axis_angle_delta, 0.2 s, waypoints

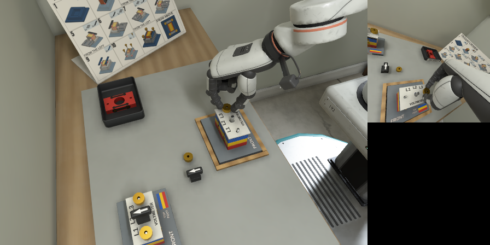R 492 -110 907, 0 0 -100, 76 -65 0, 6, tips 18 47 176, 22 85 178, 10 64 89, -14 61 79, -31 60 72. Camera 712 295 1426, -15 -59 -79, -95 30 -5

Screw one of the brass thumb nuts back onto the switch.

position: 0.1 0.0 -0.1; rotation: -0.02 0.04 1.00 1.0; gripper: 0.0; thumb: 0.9 2.0 -0.6; index: 0.3 -1.8 -0.6; middle: 0.0 0.0 0.0; ring: -0.1 0.0 0.0; little: 0.1 0.0 0.0
